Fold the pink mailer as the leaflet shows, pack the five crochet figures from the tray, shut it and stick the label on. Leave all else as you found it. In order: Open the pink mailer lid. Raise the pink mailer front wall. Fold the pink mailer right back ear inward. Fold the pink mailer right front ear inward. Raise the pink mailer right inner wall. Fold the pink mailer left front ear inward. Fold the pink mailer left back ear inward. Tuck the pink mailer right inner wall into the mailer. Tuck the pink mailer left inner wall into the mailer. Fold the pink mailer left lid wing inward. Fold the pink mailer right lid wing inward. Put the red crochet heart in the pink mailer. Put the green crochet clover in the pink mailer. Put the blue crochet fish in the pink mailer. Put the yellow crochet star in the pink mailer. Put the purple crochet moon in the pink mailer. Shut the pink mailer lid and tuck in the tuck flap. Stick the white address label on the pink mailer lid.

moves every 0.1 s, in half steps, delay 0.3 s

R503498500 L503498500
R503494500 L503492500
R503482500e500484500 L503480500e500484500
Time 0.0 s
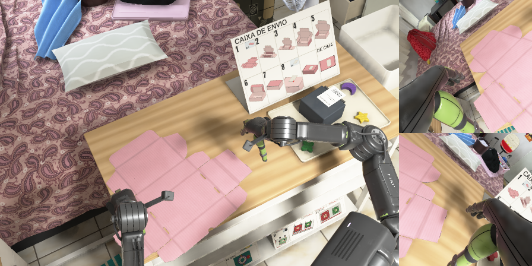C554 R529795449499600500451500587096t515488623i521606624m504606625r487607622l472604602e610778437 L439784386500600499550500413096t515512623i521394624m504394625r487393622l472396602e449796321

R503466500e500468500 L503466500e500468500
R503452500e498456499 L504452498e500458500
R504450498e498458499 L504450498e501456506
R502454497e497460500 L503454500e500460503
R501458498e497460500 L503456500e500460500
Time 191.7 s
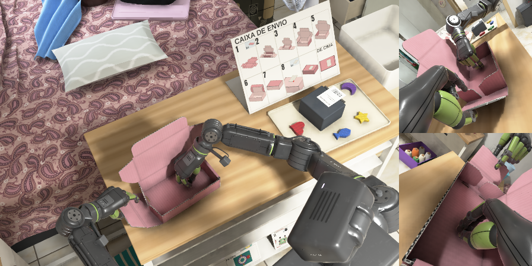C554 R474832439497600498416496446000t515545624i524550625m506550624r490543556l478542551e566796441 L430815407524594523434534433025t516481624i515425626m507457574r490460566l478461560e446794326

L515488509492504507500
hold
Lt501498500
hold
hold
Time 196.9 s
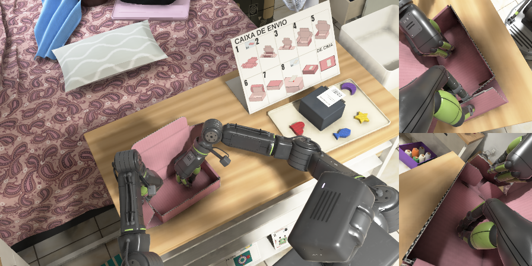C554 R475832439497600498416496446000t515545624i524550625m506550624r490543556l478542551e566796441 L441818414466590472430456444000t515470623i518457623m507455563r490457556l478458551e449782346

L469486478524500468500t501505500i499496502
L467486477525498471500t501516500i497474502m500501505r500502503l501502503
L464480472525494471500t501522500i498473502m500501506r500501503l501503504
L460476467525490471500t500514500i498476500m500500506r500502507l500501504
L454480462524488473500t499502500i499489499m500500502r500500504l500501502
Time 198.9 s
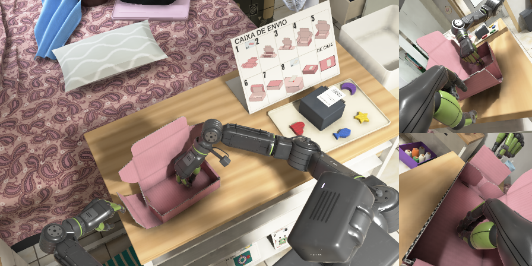C554 R474832439497600498416496446000t515545624i524550625m506550624r490543556l478542551e566796441 L420818399531590531437544436026t515482624i515425625m507457574r490460566l479460559e444791326

L543498536505510494500
L543498536507512490500
L543498536511512486500
L542498535515510481500i500498500
L538500532517506478500
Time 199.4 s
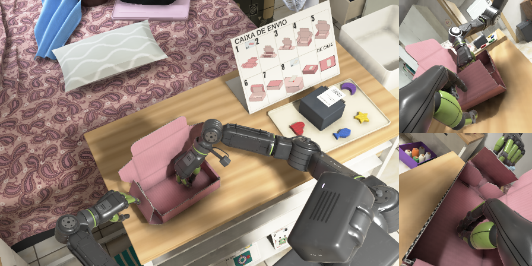C554 R474832439497600498416496446000t515545624i524550625m506550624r490543556l478542551e566796441 L431819407539586533435551444025t515482624i515426625m507457574r490460566l479460559e447795330

L535502530515502481500
L530504526
L523504520494500508500
L513502513483500522500
L508504506478500529500
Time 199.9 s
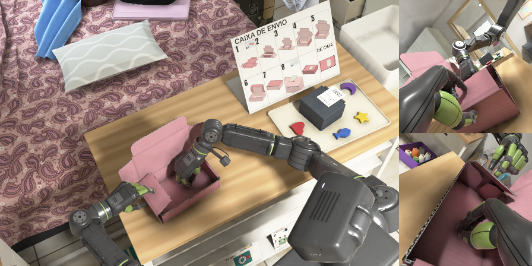C554 R474832439497600498416496446000t515545624i524550625m506550624r490543556l478542551e566796441 L443818416554573541442568456026t515482624i515425625m507457574r490460566l479460559e452799338

L506506505478500529500t500497500i500503500
L506508505477500530500t500492499i501508499m500500498r500500498l500500499e489482494
L505512506478500531500t500491499i501509499m500500497r500500497l500500497e490480497
L504516505478500531500t501493499i501507499m500500497
L504518505479500527500i500505499m500500497r500500497
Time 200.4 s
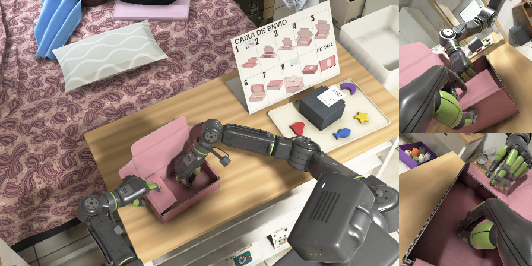C554 R474832439497600498416496446000t515545624i524550625m506550624r490543556l478542551e566796441 L445820418537589527429546446025t515481624i515424625m507457574r490460566l479460559e451799337

L502514504487500517500t500497500i500503500m500500497r500500497l500500498
Lt500499500i500501500m500500497
Lt500500501i500499500r499499498
Lr499499500
Lt500497500i500501500m500500502r500499501l500500501
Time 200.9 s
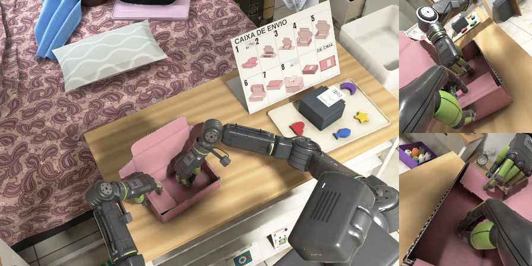C554 R474832439497600498416496446000t515545624i524550625m506550624r490543556l478542551e566796440 L446823418516598512422520441019t515477624i515429625m507457569r491460562l479460555e449794337

L494508495500500497500t500495499i500504500
L486508489501500496500t500493499i500506500r500500501
L478508486504500495500i501507499r500500501l501500501
L477510484
L483518489500500497500
L490524493
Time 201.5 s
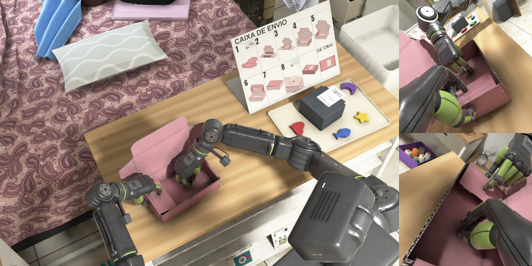C554 R474832439497600498416496446000t515545624i524550625m506550624r490543556l478542551e566796440 L445823418517598513422521441018t515474624i515427625m507457570r490459562l478460556e449794337

R499500502500500500500 L500496500500500500500
hold
Lt500497499i500508499
L502498497t500497499i500505499
hold
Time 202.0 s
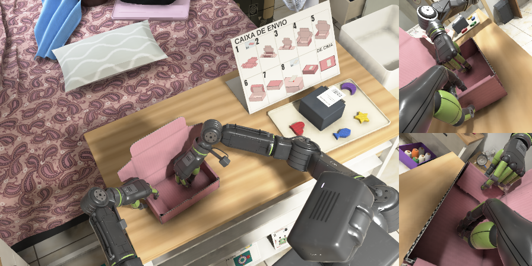C554 R474833438497600498416496445000t515546623i524550625m506550624r490543556l478542551e565796440 L442825416519597514422524442013t515471624i515430625m507457570r490459563l479460556e449795336

Lt501497499i501505499
R505506496t503524488i496489495m499490494 L501504498
R508522496501500498500t505532481i495485492m499486491 L501518496
R508532496t505532481m500485491 L502530494
R508532499i496485492m501486492 L505528496500500500500t500498500
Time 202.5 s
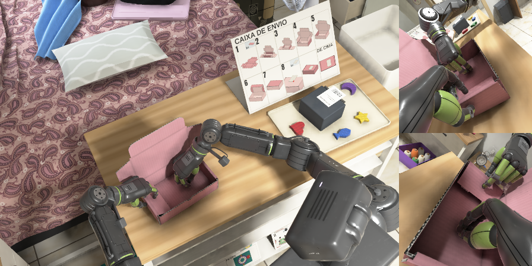C554 R473832438496600498416495446000t515546623i524550625m506550624r490543556l478542551e566796440 L442824416519597514422524442012t515471623i515432624m507457570r490459563l479460556e449795336

R510532503 L506522502t500498500i500506499
L506522505t500497500i500507499r500500499
L506522502t501494499i501507499m500500501l500500499
Lt501492498i501506499
L504520501t501490498i501507499m500500501r500500498l500499498
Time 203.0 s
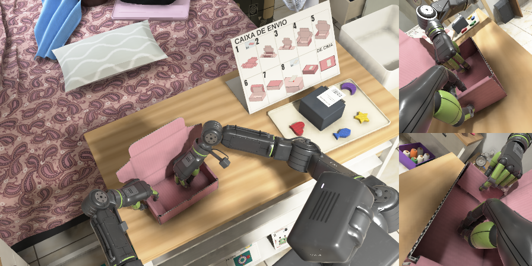C554 R473833438494600498416494446000t514549622i522549624m505549623r490543556l478542551e566797440 L442827416519597516422524442010t515470623i516433624m507456569r490459563l479460556e450797335

Lt501488497i501508498m499500500
Lt501489497i501508498m500500499r500499497l500499498
Lt501491498i501505499m500500498l500499498
L504514501497500500500t501485496i501508498r499499498
L504502501492500507500t501484495i501509497
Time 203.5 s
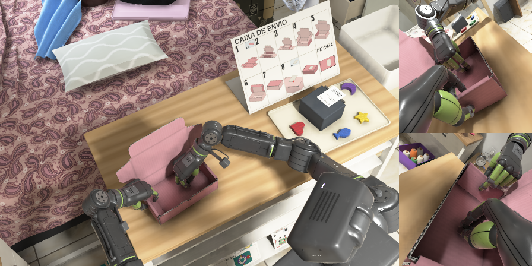C554 R473833438494600498416494446000t514549622i522549624m505549624r490543556l478542551e566797440 L443828416518597516422524442008t515470623i516438624m507455566r490459561l479460555e450797335

L506490502489500511500t502483495i502511497
R510532503502498494500 L508482503487500513500t502482495i502513496m500501501
L506478502490500513500t503481494i503515495
L506480502t503479493i503517494
L505486504498502503500t503477491i503518493m500500499r500500499
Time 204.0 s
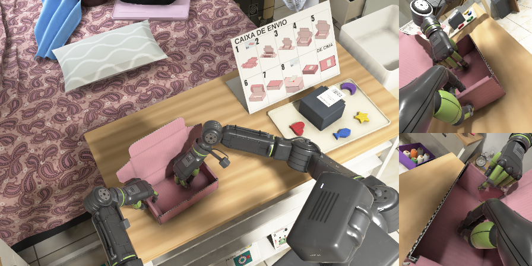C554 R473833438495600498416494446000t514549622i523549624m505549624r490543556l478542551e566797440 L442828416513599511421517441006t515468623i516439624m507455564r490458558l478459553e449796336

Lt503476491i502519493l500500499
Lt503475490i502520492r500499499
Lt503473489i503521491m500499499r500499499
Lt504471488i504522491r500499499
hold
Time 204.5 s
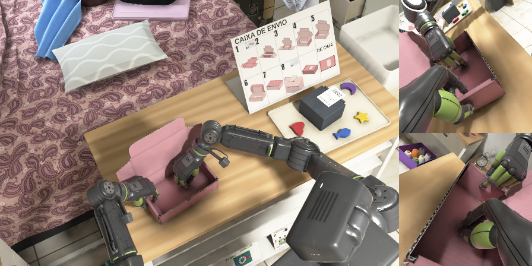C554 R473833438495600498417495445000t514549622i523549624m505549624r490543556l478542551e566797440 L442826416507600505420508440004t515467624i517441624m507456564r490458558l478459552e449794337

hold
hold
L504500501501500498500
L503508500t503477491i501517492m500500499r500500499l500500499
L503516500501500498500t503480493i501514494
L502522501t503483494i501512495
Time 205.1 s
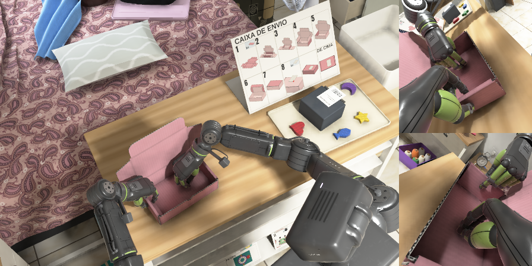C554 R473833438495600498417495445000t514549622i523549624m505549624r490543556l478542551e566797440 L442826416507600505420509440004t516467624i518441625m507455563r490457557l478459552e449794337

L502528501t503485495i502510497
L502534501t502486496i501509497
L502536501t500487497i501510497
L502540501t501488497
hold
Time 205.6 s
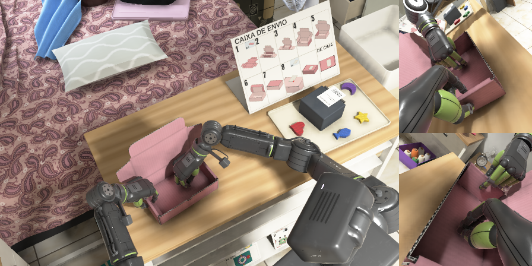C554 R473833438495600498417495445000t514549622i523549624m505549624r490543556l478542551e565797440 L442827416508599508420511441004t516467624i516441624m507455563r490457556l478458551e449794336

Lt501487496i502510497
Lt501488496
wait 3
L501514498498500499500t501489498i501508498
L500500497t500491498i500506499
L501490498494500501500t500492499i500505499m500500501
L503484500495500504500t500493499i500505499r500500501l501500501
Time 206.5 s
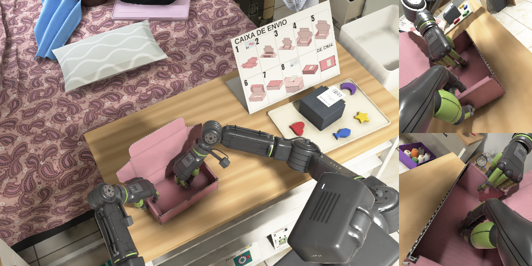C554 R473833438495600498417495445000t514549622i523549624m505549624r490543556l478542551e565797440 L443828416508599508420511441006t515469624i516440624m507455562r490457556l478459551e449795336

L502486501496500505500t501494499i501505499m500500502
L502492501t501494498m500501502r500501502l501500502
Lt501495498m500501503l501501502
Lr500501502
Lt500496499i500504498m500500502
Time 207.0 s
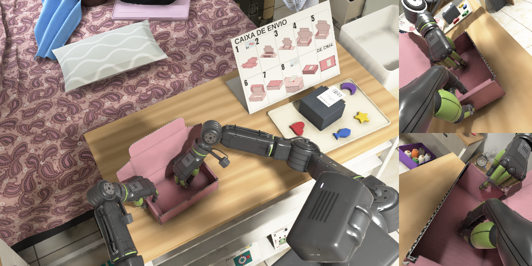C554 R473833438495600498417495445000t514549622i523549624m505549624r490543556l478542551e565797440 L442826416507600506420509440006t515468625i515439625m507455563r490457557l478459551e449794337

Lr500500501l500500501
L502496501r500500501
L504494501m500500501
hold
Li501504499
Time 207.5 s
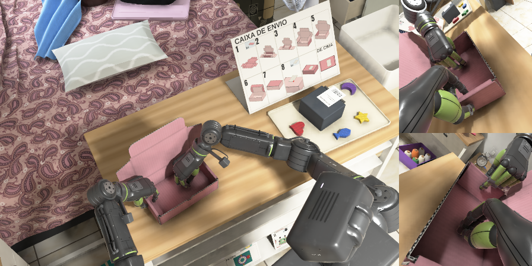C554 R473833438495600498417495445000t514549622i523549624m505549624r490543556l478542551e565797440 L442826416506600505420508440007t515469624i515438625m507456566r490458559l479459554e449794337

L502498501
hold
Lt501489497i501509498m499500501r500500501l501501501
Lt502480494i502517494
Lt504471489i505526489m500500499r500500499l500500499
Lt504471488m500500497r500499497
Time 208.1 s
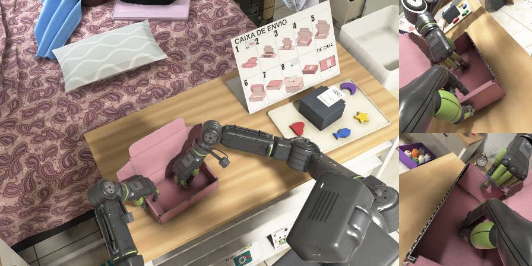C554 R473833438495600498417495445000t514549622i523549624m505549624r490543556l478542551e565797440 L443826416506600506420508440008t515470625i516438625m507456567r490458560l478459554e449794337

Ll500499498
Lm500500497r500499497l500499498
Lm500499498
Lm500499498l500499498
hold
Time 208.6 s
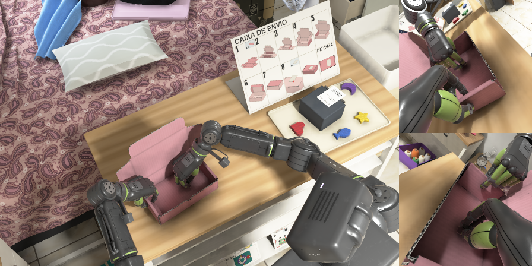C554 R473833438495600498417495445000t514549622i523548624m505549624r490543556l478542551e565797440 L443826416506600505420508440003t515467624i516442624m506456565r490458558l478460553e449794337

hold
L502496501510500487500
L500496500520500475500
L498496499523500470500
L498496499522500471500
L502496501515500481500
hold
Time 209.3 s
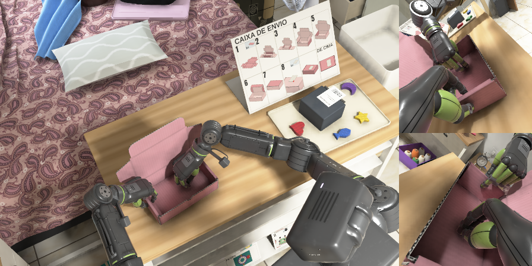C554 R473833438495600498417495445000t514549622i523548624m505549624r490543556l478542551e565797440 L442826415515598512422519441003t515467624i516443624m506455563r490457556l478458551e449796335

hold
L509496505491502511500t503477491i503518492e494488501
L512498507482502524500t503479492i503516493e490478503
L512502507479500527500t502481493i501514494e494482505
L512508504480500525500t501481493i496511494
